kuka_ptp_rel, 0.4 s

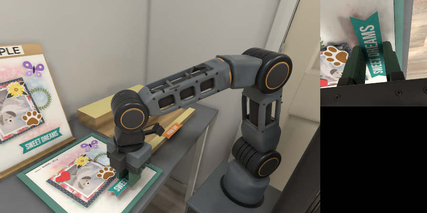R joints -61 12 98 0 70 -38, 269 376 42, 0 -1 -100, -99 -16 0, 29. Torso joints 192. Base. Camera 6 596 416, 57 -69 -45, -74 -66 8

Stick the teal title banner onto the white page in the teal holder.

PTP_REL {A1 -0.46, A2 1.44, A3 1.95, A4 -0.01, A5 -3.38, A6 0.48}
GRIP(25.5)
